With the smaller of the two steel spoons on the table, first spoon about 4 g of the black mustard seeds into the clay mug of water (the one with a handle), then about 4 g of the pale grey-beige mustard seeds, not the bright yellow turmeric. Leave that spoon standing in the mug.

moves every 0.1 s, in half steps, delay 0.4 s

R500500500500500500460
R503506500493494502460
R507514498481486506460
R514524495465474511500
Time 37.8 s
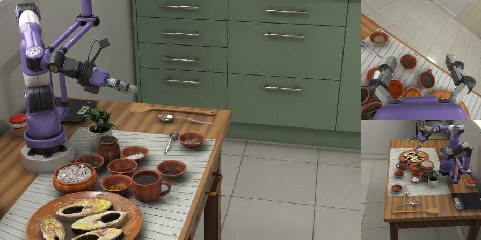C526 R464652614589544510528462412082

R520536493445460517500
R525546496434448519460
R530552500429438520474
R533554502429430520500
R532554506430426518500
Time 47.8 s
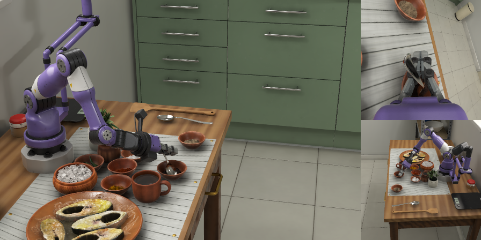C526 R489705627566550556574442465000

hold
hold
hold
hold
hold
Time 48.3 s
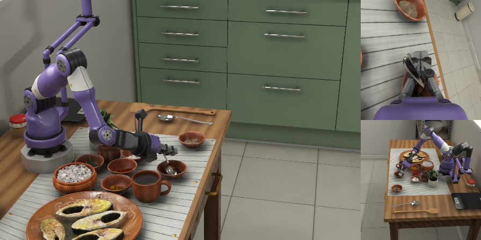C526 R489705627566550556574442465000

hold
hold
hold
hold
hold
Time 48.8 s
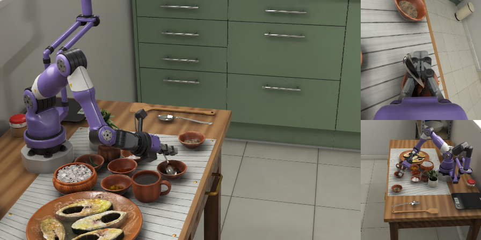C526 R489705627566550556574442465000

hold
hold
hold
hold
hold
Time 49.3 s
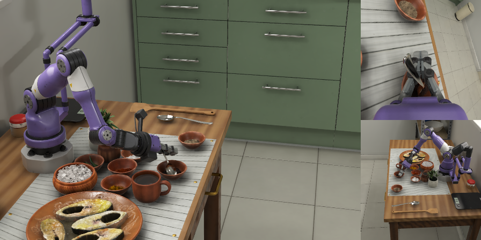C526 R489705627566550556574442465000

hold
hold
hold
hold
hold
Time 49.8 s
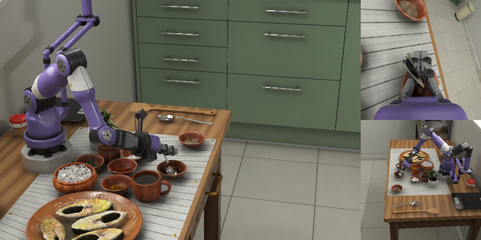C526 R489705627566550556574442465000

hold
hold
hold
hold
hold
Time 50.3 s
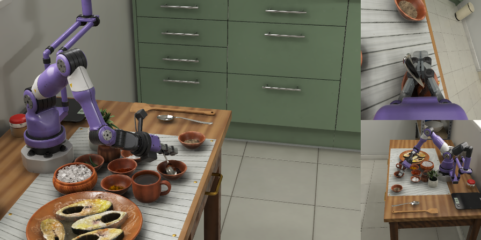C526 R489705627566550556574442465000

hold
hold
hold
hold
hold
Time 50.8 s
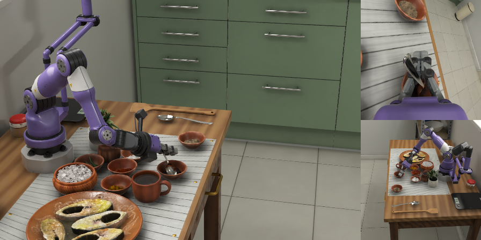C526 R489705627566550556574442465000

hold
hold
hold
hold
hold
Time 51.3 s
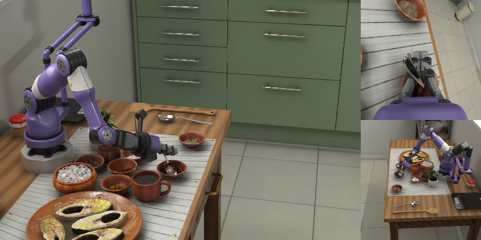C526 R489705627566550556574442465000

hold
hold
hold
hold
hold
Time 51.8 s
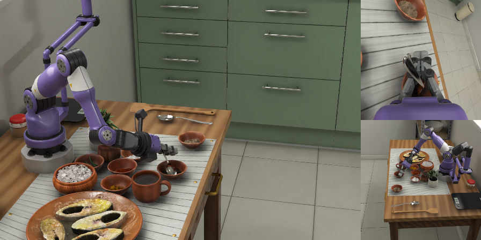C526 R489705627566550556574442465000

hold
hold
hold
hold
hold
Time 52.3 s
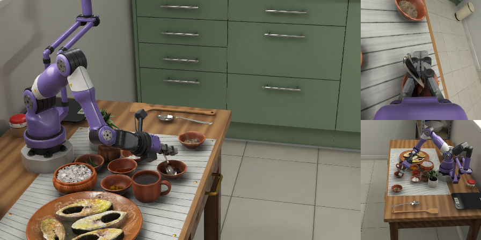C526 R489705627566550556574442465000

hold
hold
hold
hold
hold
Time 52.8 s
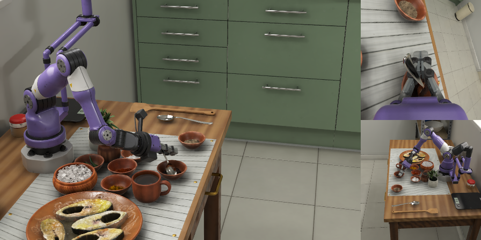C526 R489705627566550556574442465000

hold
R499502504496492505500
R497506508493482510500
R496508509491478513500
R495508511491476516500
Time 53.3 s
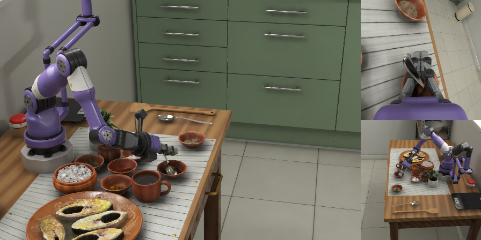C526 R489705627566550556574442465000

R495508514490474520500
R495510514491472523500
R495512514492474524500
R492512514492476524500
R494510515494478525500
